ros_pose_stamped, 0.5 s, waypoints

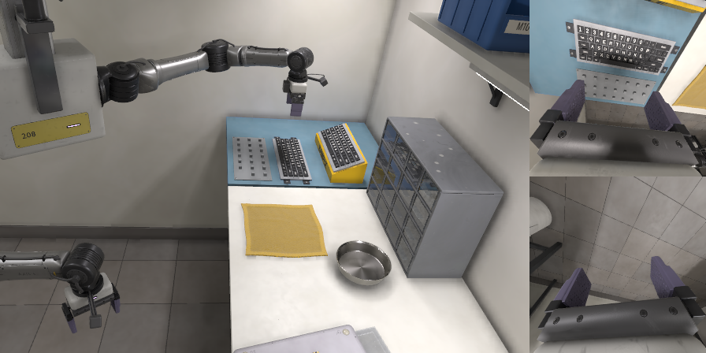R 561 -84 695, 0 0 -100, 0 -100 0, 94. L 286 766 964, 0 0 -100, 84 -54 0, 94. Camera 1301 -225 1591, -63 55 -55, 61 79 9
right_pose: {position: {x: 0.5608, y: -0.0836, z: 0.6950}, orientation: {x: -1.000, y: 0.000, z: 0.000, w: 0.000}}
right_gripper: {position: 0.0940}
left_pose: {position: {x: 0.2864, y: 0.7663, z: 0.9641}, orientation: {x: 0.878, y: 0.479, z: -0.001, w: 0.001}}
left_gripper: {position: 0.0937}

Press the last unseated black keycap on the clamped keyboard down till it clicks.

finished: true
